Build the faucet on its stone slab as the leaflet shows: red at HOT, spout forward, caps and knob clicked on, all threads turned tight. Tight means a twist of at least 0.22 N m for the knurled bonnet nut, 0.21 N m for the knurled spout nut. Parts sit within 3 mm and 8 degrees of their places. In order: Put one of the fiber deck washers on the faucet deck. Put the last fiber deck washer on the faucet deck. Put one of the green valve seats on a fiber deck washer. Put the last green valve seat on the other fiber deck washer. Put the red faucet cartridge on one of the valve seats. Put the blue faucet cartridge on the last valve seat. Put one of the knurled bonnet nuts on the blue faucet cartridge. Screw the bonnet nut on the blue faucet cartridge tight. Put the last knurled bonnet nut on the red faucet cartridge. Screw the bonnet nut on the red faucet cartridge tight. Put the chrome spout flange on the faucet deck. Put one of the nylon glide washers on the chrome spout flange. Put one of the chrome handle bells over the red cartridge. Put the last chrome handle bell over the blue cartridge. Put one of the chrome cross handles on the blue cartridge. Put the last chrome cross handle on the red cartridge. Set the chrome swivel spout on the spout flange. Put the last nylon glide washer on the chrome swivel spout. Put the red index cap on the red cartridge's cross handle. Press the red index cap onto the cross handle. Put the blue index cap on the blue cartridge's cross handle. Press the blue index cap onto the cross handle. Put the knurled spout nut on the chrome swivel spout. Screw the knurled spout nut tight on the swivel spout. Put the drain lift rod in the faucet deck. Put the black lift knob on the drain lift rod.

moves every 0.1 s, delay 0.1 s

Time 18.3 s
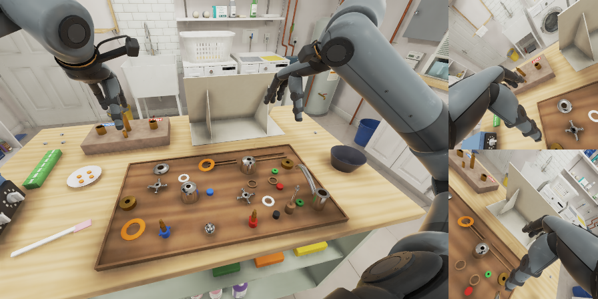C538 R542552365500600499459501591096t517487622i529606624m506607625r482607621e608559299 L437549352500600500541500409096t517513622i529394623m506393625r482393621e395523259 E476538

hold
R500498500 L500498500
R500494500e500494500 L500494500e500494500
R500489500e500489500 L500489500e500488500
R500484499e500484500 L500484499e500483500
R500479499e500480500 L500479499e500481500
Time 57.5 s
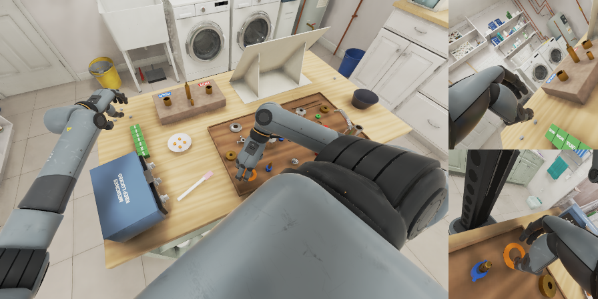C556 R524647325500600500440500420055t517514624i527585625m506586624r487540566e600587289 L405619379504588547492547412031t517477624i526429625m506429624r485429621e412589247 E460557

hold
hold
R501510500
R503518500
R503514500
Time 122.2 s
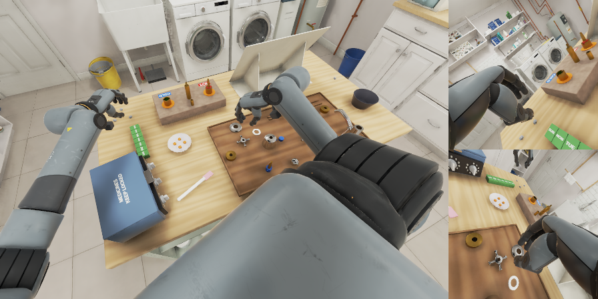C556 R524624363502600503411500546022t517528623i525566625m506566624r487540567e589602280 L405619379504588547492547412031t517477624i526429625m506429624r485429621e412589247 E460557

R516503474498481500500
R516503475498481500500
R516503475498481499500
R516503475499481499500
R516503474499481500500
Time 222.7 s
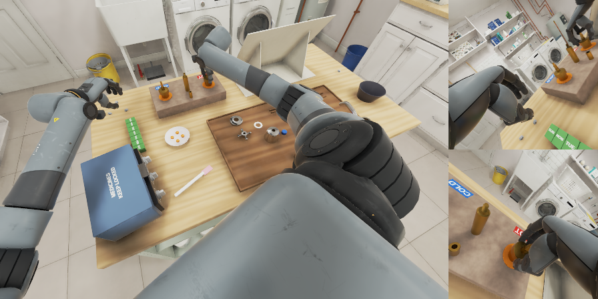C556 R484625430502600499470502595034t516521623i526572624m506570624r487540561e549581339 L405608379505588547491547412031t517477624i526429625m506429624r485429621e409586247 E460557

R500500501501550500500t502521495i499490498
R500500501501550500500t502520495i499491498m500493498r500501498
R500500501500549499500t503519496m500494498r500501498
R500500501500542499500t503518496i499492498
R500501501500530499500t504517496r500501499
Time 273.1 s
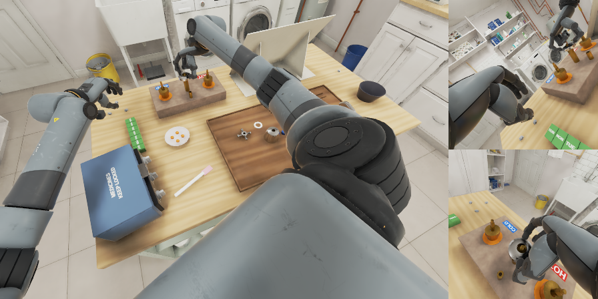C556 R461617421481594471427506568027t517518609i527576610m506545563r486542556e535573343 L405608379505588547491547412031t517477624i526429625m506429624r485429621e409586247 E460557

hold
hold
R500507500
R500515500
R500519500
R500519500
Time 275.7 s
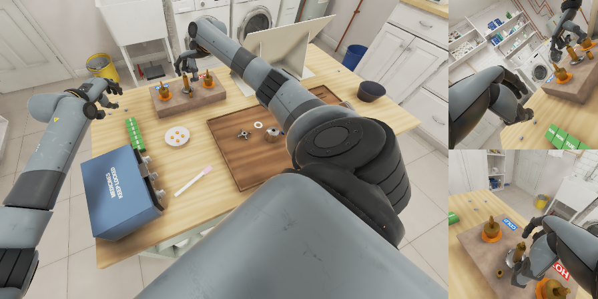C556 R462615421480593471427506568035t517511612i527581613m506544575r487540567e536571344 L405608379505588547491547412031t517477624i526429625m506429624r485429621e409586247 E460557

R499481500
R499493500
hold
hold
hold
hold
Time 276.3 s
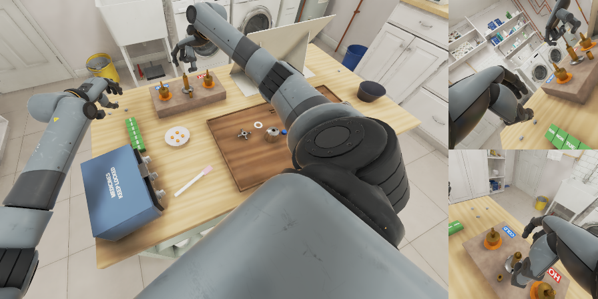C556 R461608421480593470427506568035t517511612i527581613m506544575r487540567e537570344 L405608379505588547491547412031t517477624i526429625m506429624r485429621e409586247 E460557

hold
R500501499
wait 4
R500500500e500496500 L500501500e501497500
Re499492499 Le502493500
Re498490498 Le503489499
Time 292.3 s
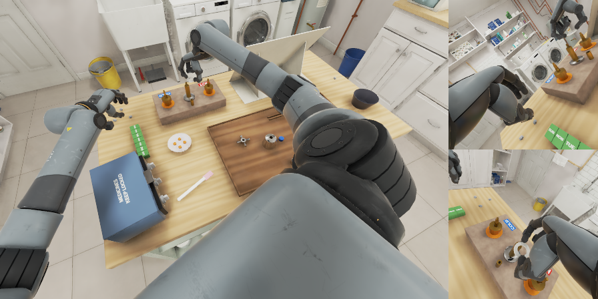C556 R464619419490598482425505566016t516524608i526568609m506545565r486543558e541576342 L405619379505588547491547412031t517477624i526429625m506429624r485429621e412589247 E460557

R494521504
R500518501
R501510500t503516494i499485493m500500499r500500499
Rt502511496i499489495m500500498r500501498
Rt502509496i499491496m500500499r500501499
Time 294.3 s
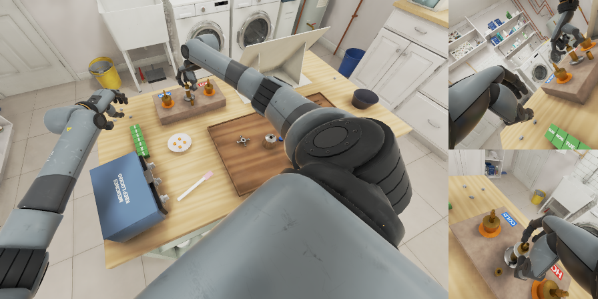C556 R461635421494598481428509568016t517524608i526568609m506545563r486544556e531578341 L405619379505588547491547412031t517477624i526429625m506429624r485429621e412589247 E460557

R500520499
R500519499t501507498i499493497
R500511500501500500500t501502499i500497499
Rt500499500i500501500
R500500500t500498500
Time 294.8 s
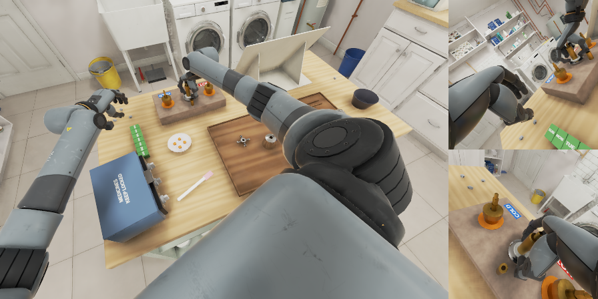C556 R461643421494598483427508568017t517523608i526568609m506545563r486544556e530580339 L405619379505588547491547412031t517477624i526429625m506429624r485429621e412589247 E460557

Rt500497500i500503500
Rt500497500i500503500
Rt500497500i500505500
Rm500499504r500499503
Rt500499500m500498507r500499505
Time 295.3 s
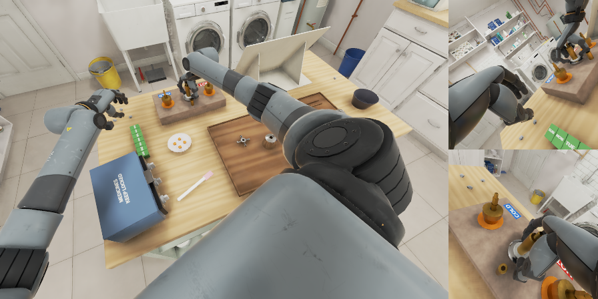C556 R461643421494598483427507568023t517519608i526572609m506545563r486544556e530580339 L405619379505588547491547412031t517477624i526429625m506429624r485429621e412589247 E460557

Rm500499509r500499505
Rm500500507r500499505
Rm500501505r500499505
R500498500t500501500i500499500r500499504
R500486499m500500502r500499503
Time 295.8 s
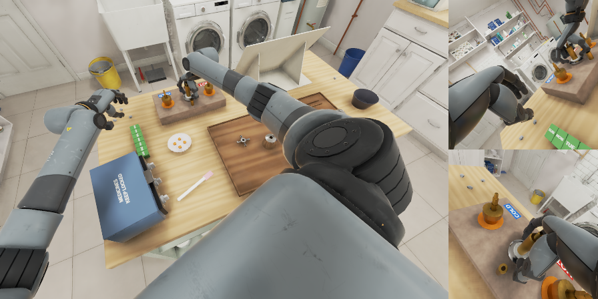C556 R461643421494598483427507568024t517519608i526574609m506544573r487541564e530580339 L405619379505588547491547412031t517477624i526429625m506429624r485429621e412589247 E460557

R501472499r500499502
R501463500
R501460499e512487507
R500463500
R500471500
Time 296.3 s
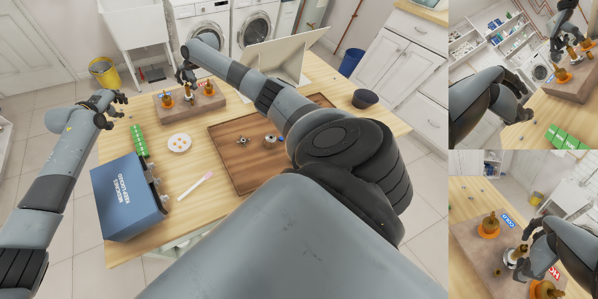C556 R461629421494598483428507569022t517520608i526573609m506544575r487540566e535577341 L405619379505588547491547412031t517477624i526429625m506429624r485429621e412589247 E460557

R500484500
hold
hold
R500500499
hold
hold
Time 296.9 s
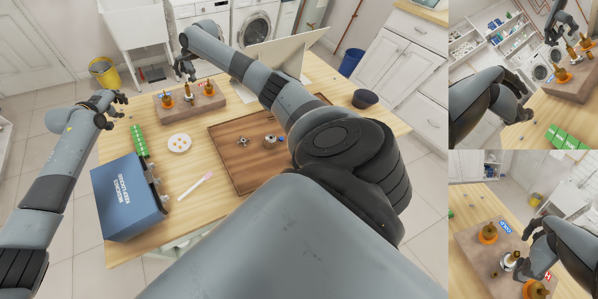C556 R461621421494598483428507569022t517520608i526573609m506544575r487540566e537574342 L405619379505588547491547412031t517477624i526429625m506429624r485429621e412589247 E460557

R500500500
Rt500498503i500504505m500500504
Rt500490511i501514513m500502520
Rt500477514i502526514m500523541
Rt500473511i502528508m500555544
Rt500478504m500554529
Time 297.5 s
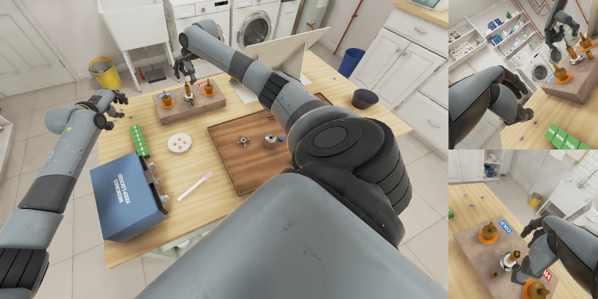C556 R461621421494598483428507569066t517499623i528599625m506564616r487540566e537574342 L405619379505588547491547412031t517477624i526429625m506429624r485429621e412589247 E460557

Ri501506499m500542509
Rt500495499i500501500m500519500
hold
R500497500
R502484499
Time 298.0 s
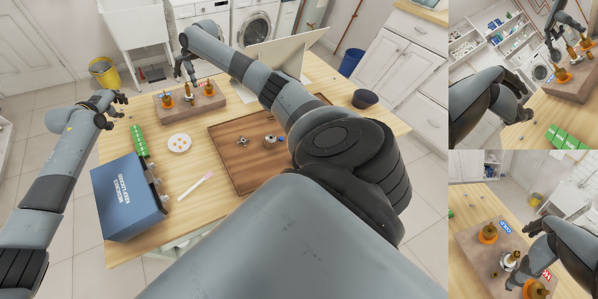C556 R461621421494598483428507569096t516487622i529605624m506606625r487540566e537574342 L405619379505588547491547412031t517477624i526429625m506429624r485429621e412589247 E460557

R507473498t500509502i499494501m500498500
R524480495501501499500t500514502i499488501m500492500
R541494492501502499500t500517501i499485501m500489500
R551504490501503499500t500512500i499488500m500489500
R552509490501502499500t500505500i500495500m500488500
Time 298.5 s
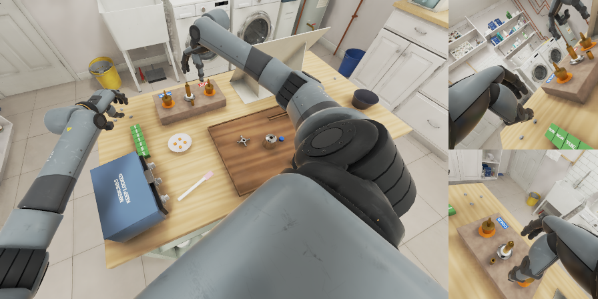C556 R476614418495599485430507571073t517504624i528590625m506596625r487540566e554575340 L405619379505588547491547412031t517477624i526429625m506429624r485429621e412589247 E460557

R551511490501502499500t500504500i500495500m500489500
R550511490502502499500t500506500i500498500m500500499
R550511490502503499500t501514499i500495500m500500499r500500498e544494481
R550511490501503499500t500501500i500499500m500499500r500500501
R550511490501502499500t500509500i500494500m500490500r500500499
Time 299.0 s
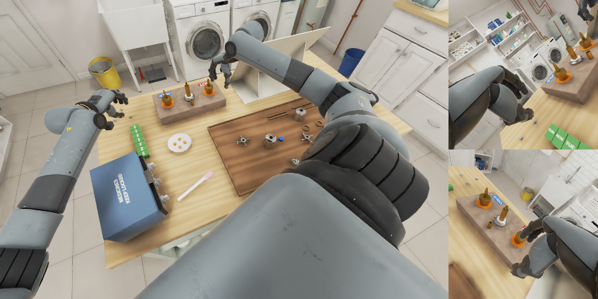C556 R501619413495599489433505574057t517514623i527585625m506590624r487540566e574574332 L405619379505588547491547412031t517477624i526429625m506429624r485429621e412589247 E460557

R549511490501502498500t500494500i500501500m500496500r500500501
R549511490501502498500t500495500i500501500m500499500
R549510491501502499500i500502500
R550511490501503499500
R550511490502503499500
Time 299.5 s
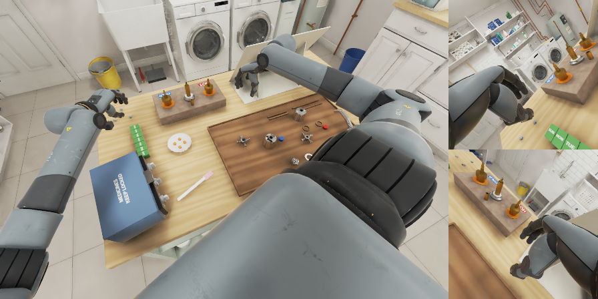C556 R528624408497600492436504577059t517509624i527585625m506585624r487540566e592570319 L405619379505588547491547412031t517477624i526429625m506429624r485429621e412589247 E460557

R550511490502502499500
R549510491501502499500
R549511491501503499500
R550511491502503498500
R550511490502502498500
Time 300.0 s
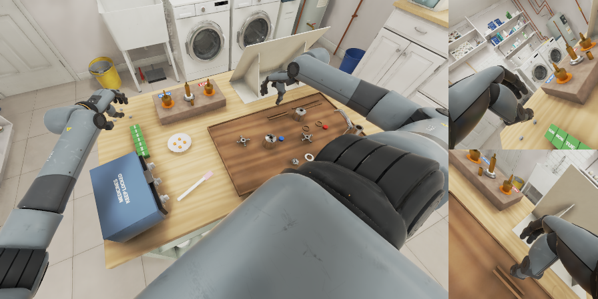C556 R558631402498600496441502581060t517509624i527585625m506585624r487540567e604569302 L405619379505588547491547412031t517477624i526429625m506429624r485429621e412589247 E460557

R550510490502502499500
R549510491501503499500e508499481
R548510491501503499500
R539509493501502499500
R530507494501501499500
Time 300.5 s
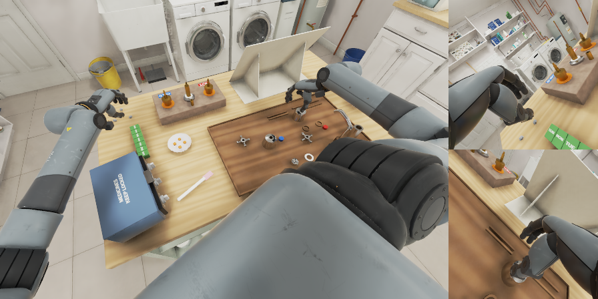C556 R582636397499600499444500583060t517509624i527585625m506585624r487540567e607570293 L405619379505588547491547412031t517477624i526429625m506429624r485429621e412589247 E460557

R516503497
hold
R499500500500501500500
R499500500
hold
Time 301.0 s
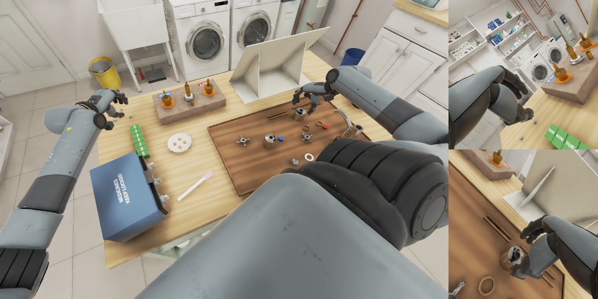C556 R588637396500600500445500584060t517509624i527585625m506585624r487540567e608571290 L405619379505588547491547412031t517477624i526429625m506429624r485429621e412589247 E460557

R500501500
R501509501
R501517501
R501521501
R500519500
R500512499
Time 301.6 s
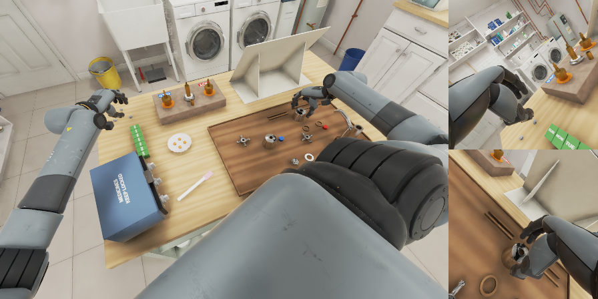C556 R588643397500600500445500584060t517509624i527585625m506585624r487540567e606574292 L405619379505588547491547412031t517477624i526429625m506429624r485429621e412589247 E460557

hold
hold
Rt500504500i500498500m500497500
Rt500509500i499492500m500492500
Rt500502500i500496500m500495500
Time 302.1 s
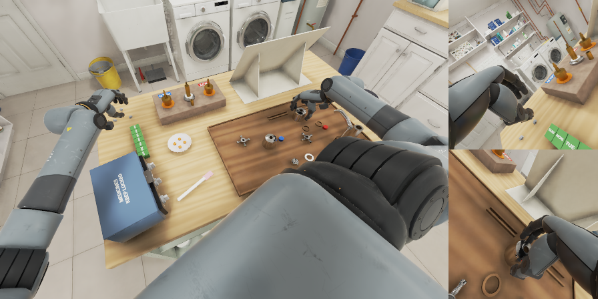C556 R588646397500600500445500584059t517509624i527585625m506585624r487540567e605575292 L405619379505588547491547412031t517477624i526429625m506429624r485429621e412589247 E460557

Rt500507500i500497500r500500499
Rt501516498i500494499m500494499r500500497
Rt502527494i499488498m500488497
Rt502525494i499488498m500487497r500500497
Rt502525494i499486498m500485496r500500497
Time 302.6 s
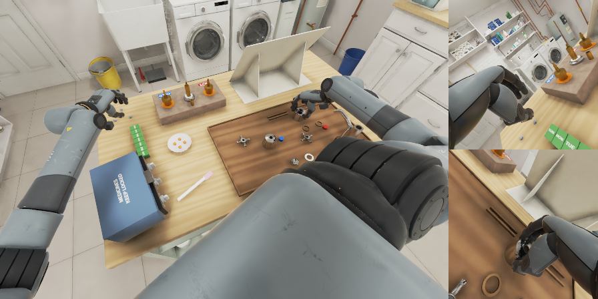C556 R588647396500600500445500584044t517519623i526579624m506579624r487540564e605575292 L405619379505588547491547412031t517477624i526429625m506429624r485429621e412589247 E460557

hold
Rr500500497
Rr500500497
R500498500
R500490500m500486497r500501497
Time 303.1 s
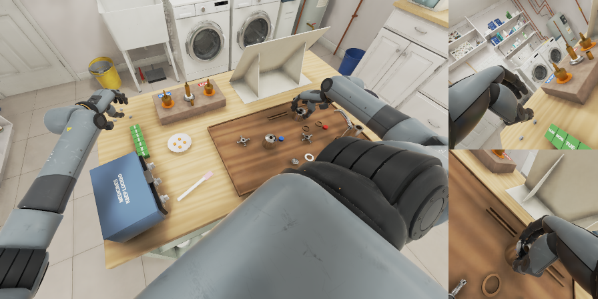C556 R588647396500600500445500584044t517518623i526578625m506579624r487540560e605575292 L405619379505588547491547412031t517477624i526429625m506429624r485429621e412589247 E460557

R497482500
R483477501500499500500
R468477502500498500500r500501499e503488504
R457480503500498500500
R451485503500498500500
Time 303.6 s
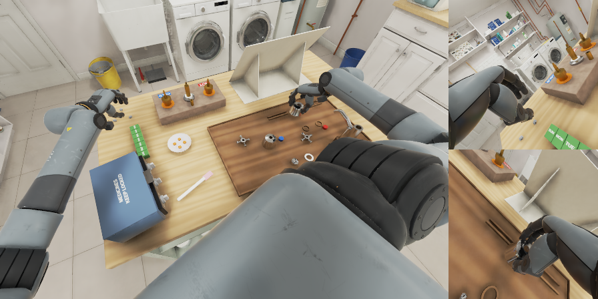C556 R579637398500600500444500583044t517518623i526578625m506579625r487542557e607570293 L405619379505588547491547412031t517477624i526429625m506429624r485429621e412589247 E460557

R449487503500497500500
R448486503
R449486504500498501500
R450486505500497501500
R449486508500497500500
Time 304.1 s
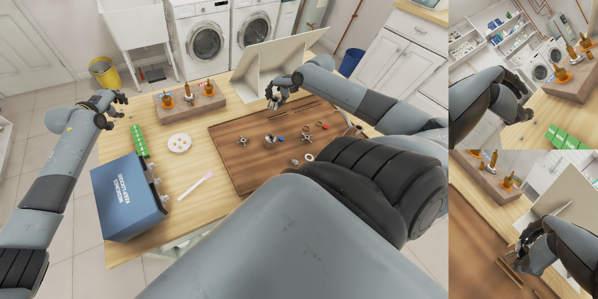C556 R551630400500600500440500580044t517518623i526578625m506579625r487542556e603569302 L405619379505588547491547412031t517477624i526429625m506429624r485429621e412589247 E460557

R450486510500498500500
R451486513501498501500
R452486515501498501500
R454486518500498500500
R455485521500497500500
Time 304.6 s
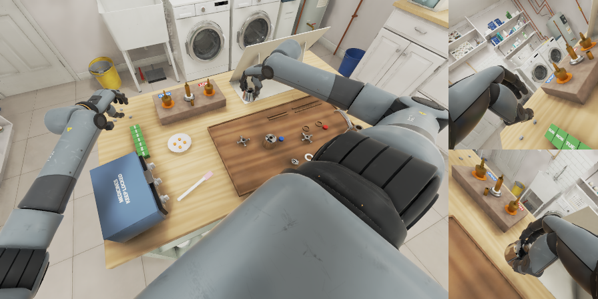C556 R527623406500600500437500578044t517518623i526578625m506579625r487542556e595569315 L405619379504588547491547412031t517477624i526429625m506429624r485429621e412589247 E460557

R455485523
R455486524501498501500
R455486525501498501500
R456486525501497501500
R456487525
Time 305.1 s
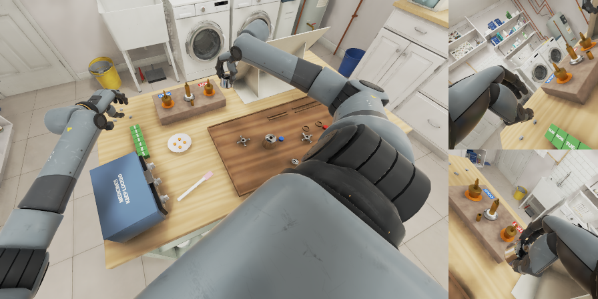C556 R500615420500600500433500575044t517518623i526578625m506579625r487542556e571573335 L405619379504588547491547412031t517477624i526429625m506429624r485429621e412589247 E460557

R458490524501498500500
R470502517501498500500
R483516509
R494523504
R499522501
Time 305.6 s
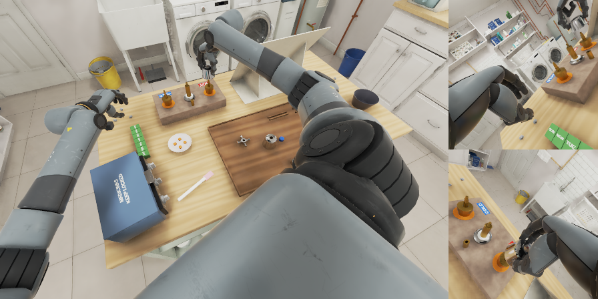C556 R484617430500600500431500572044t517518623i526578625m506579625r487542556e554574340 L405620379505588547491547412031t517477624i526429625m506429624r485429621e412589247 E460557

R501521500
R501520500
R500513499
hold
hold
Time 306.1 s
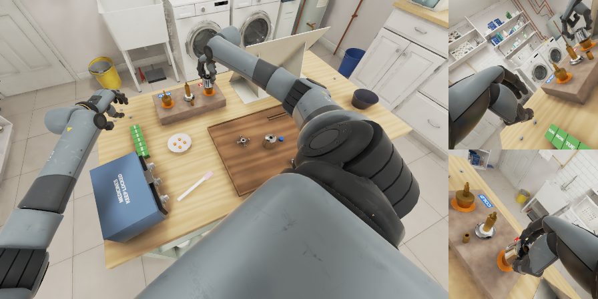C556 R484626430500600500431500572044t517518623i526578625m506579625r487542556e553577339 L405619379505588547491547412031t517477624i526429625m506429624r485429621e412589247 E460557

hold
hold
R500506499501500500500
R500512499502500500500
R500513499
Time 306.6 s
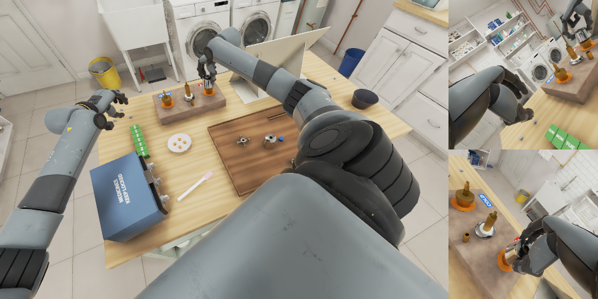C556 R484627430500600501431499572044t517518623i526578625m506579625r487542556e553578339 L405619379505588547491547412031t517477624i526429625m506429624r485429621e412589247 E460557

R500509499
R500505499
hold
hold
hold
R501501500498495503500
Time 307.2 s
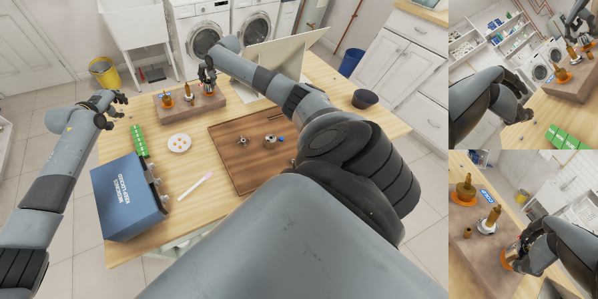C556 R484631429500600502431498572044t517518623i526578625m506579625r487542556e553580338 L405619379505588547491547412031t517477624i526429625m506429624r485429621e412589247 E460557

R502503500497489506500
R502503501497488507500
R502502501497490507500
R501502500498494504500
R500502499499499501500
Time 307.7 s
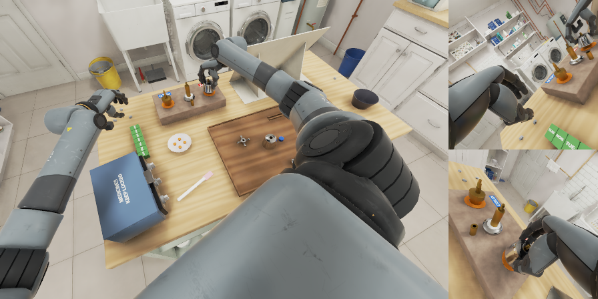C556 R484633429490599497421494561044t516518623i526578625m506579625r487542556e550578339 L405619379505588547491547412031t517477624i526429625m506429624r485429621e412589247 E460557

R500502499499505500500
R499501498499509500500
R499500498499511500500t504525494m500486496r500501500
R499500498499512500500
R499501498500511499500
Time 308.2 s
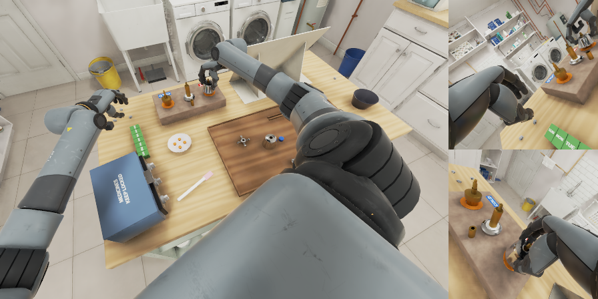C556 R484634429489599496429495570044t516518623i526578625m506579624r486543556e552580338 L405619379505588547491547412031t517477624i526429625m506429624r485429621e412589247 E460557

R498501498500510499500
R498501498499509500500
R498501498499508500500
R498501498501503498500
R499502498503496497500
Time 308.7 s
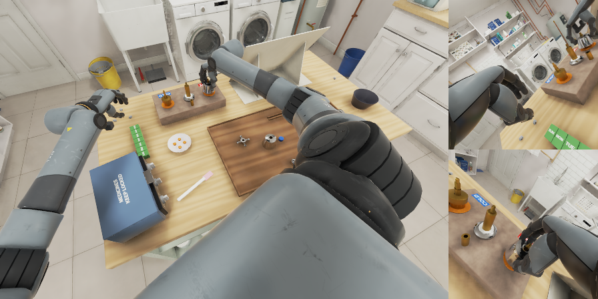C556 R484634429490599498441496581044t516518623i526578625m506579624r486543556e553582337 L405619379505588547491547412031t517477624i526429625m506429624r485429621e412589247 E460557

R499503498504491497500
R499504498503490497500
R500504499502493498500
hold
hold
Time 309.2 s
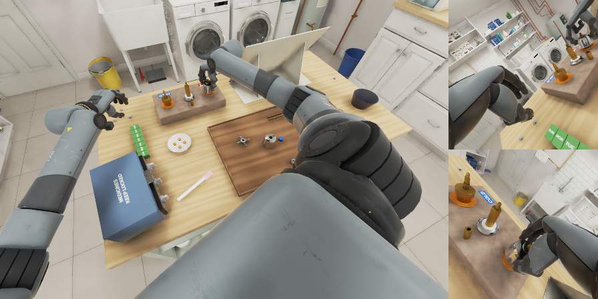C556 R484634430494600503431494572044t517518624i526578625m506578624r486543556e553581338 L405619379505588547491547412031t517477624i526429625m506429624r485429621e412589247 E460557

R500501499499500499500
R500498500
R500498500
hold
hold
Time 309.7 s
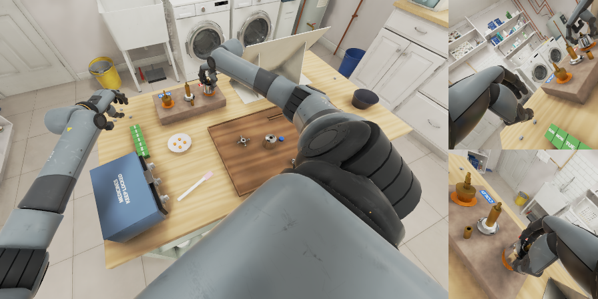C556 R484634429495600502431495572044t517518624i526578625m506578624r486543556e553580337 L405619379505588547491547412031t517477624i526429625m506429624r485429621e412589247 E460557

hold
hold
R500498500
hold
hold
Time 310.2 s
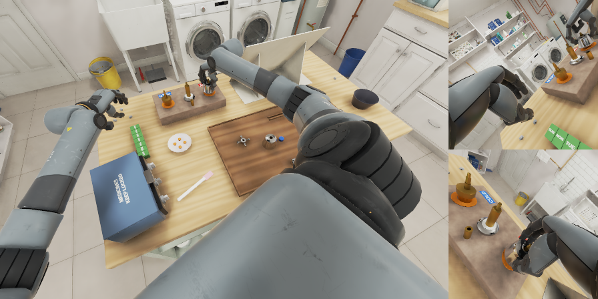C556 R484633429495600502431495572044t517518624i526578625m506578624r486543556e554580338 L405619379505588547491547412031t517477624i526429625m506429624r485429621e412589247 E460557

hold
R501499500499495502500
R502499501498489504500
R502499502497488504500
R502499501498490503500
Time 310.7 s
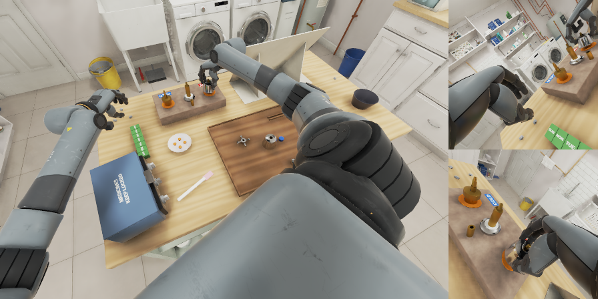C556 R484633430491600498423494564044t518518624i526578625m506578624r486543556e551579339 L405619379505588547491547412031t517477624i526429625m506429624r485429621e412589247 E460557

R501500500499494502500
R501502499
R500502499499505500500
R500502499499510500500e509501498
R500500499500511500500
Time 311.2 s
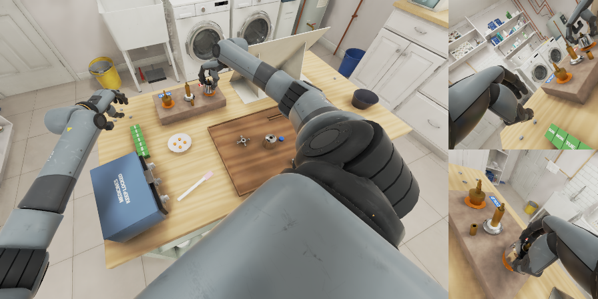C556 R484634430489599497424494565044t518518624i526578625m506578624r486543556e552578339 L405619379505588547491547412031t517477624i526429625m506429624r485429621e412589247 E460557

R499500498500511500500
R499500498499511500500
R499500498499510499500
R499500498499509499500
R499500498500508500500t502525494
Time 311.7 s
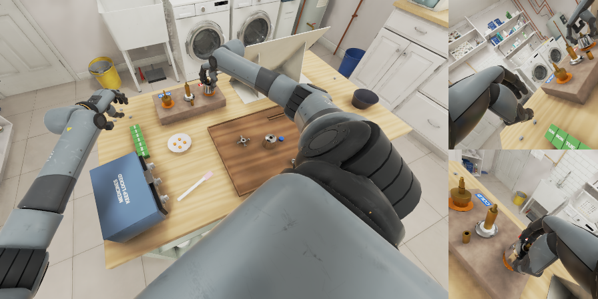C556 R484634429490600498437495578044t517518624i526578625m506578624r486543556e554580338 L405619379505588547491547412031t517477624i526429625m506429624r485429621e412589247 E460557

R499501498502502499500
R499501498503496497500
R500501499503492496500
R500502499503490497500
R500502499503493498500
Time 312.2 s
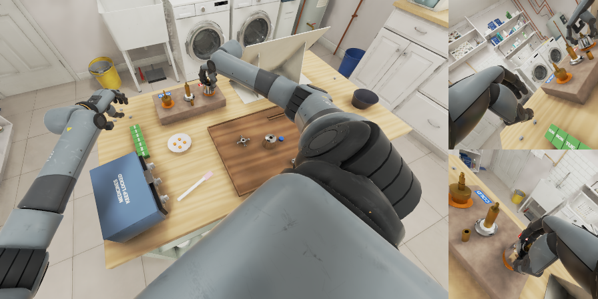C556 R484635429495600502433495574044t517518623i526578625m506579624r486543556e554580338 L405619379505588547491547412031t517477624i526429625m506429624r485429621e412589247 E460557

hold
hold
R500502500
R500505500t502519496i499490499m500489498
Rt500507499i500497499m500496499
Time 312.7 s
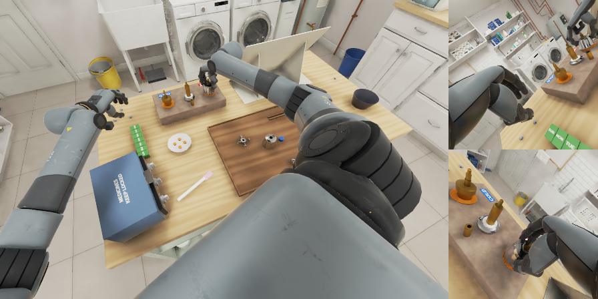C556 R484636430495600503431494572044t517518623i526578625m506579624r486543556e554580338 L405619379505588547491547412031t517477624i526429625m506429624r485429621e412589247 E460557

Rt500499500i500501500m500501500
Rt500499500i500501500m500501500
Rt500499500i500502500m500502500
Rt500498500i500502500m500502500
Rt500493500i501506500m500506500r500499502
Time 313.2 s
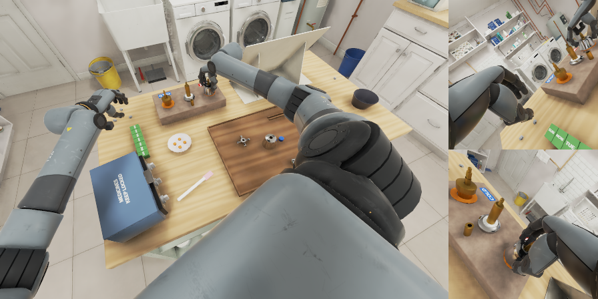C556 R484636430495600504431494572049t516516624i527581625m506581624r486543556e554580338 L405619379505588547491547412031t517477624i526429625m506429624r485429621e412589247 E460557

Rt500491500i501506500m500507500r500499505
Rt500494500i500503500m500504500r500499505
Rm500499500r500499505
Rm500498500r500499505
Rr500499504
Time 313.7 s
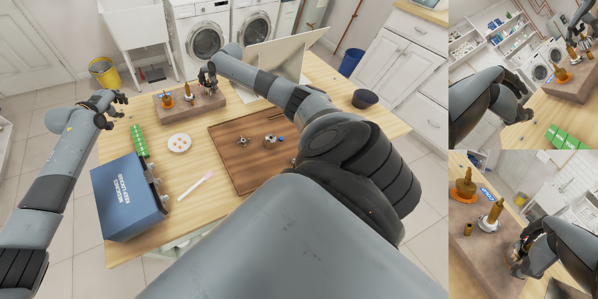C556 R484636430495600504431494572061t516508624i527585625m506586624r487541562e554580338 L405619379505588547491547412031t517477624i526429625m506429624r485429621e412589247 E460557

R500498499r500499503
R500485499
R501470499
R501460499499499500500
R504459495499498500500
